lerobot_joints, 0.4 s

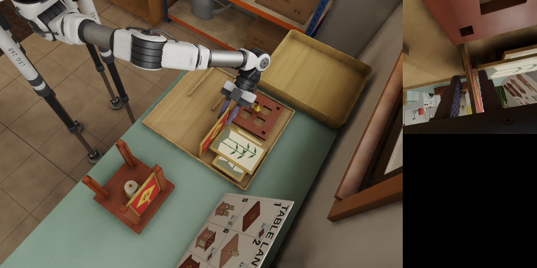R joints -20 100 -123 61 -91 109 -34, 752 300 60, 23 -73 -65, 95 30 0, 26. Torso joints 641. Base. Camera 1050 -83 875, -33 31 -89, 62 78 4
{"j1.pos": -19.8, "j2.pos": 100.2, "j3.pos": -122.7, "j4.pos": 60.6, "j5.pos": -91.1, "j6.pos": 109.3, "j7.pos": -34.4, "grip.pos": 23, "t1.pos": 640.7, "forward.pos": 0.0, "left.pos": 0.0, "turn_left.pos": 0.0}

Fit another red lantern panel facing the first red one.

{"j1.pos": -19.8, "j2.pos": 100.3, "j3.pos": -122.7, "j4.pos": 60.6, "j5.pos": -91.1, "j6.pos": 109.4, "j7.pos": -34.4, "grip.pos": 0, "t1.pos": 640.7, "forward.pos": 0.1, "left.pos": -0.2, "turn_left.pos": 0.0}
